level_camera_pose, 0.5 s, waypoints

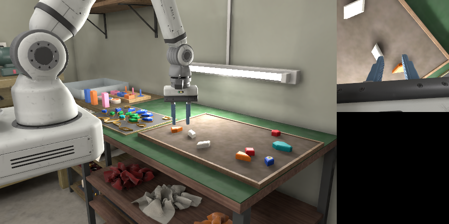R 35 287 912, -1 100 1, -100 -1 1, 36. Base. Camera 355, -1 27 96, 100 3 0
R509572478499600501400499501036 B500500500

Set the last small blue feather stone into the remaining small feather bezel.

R544572442500600500400500502036
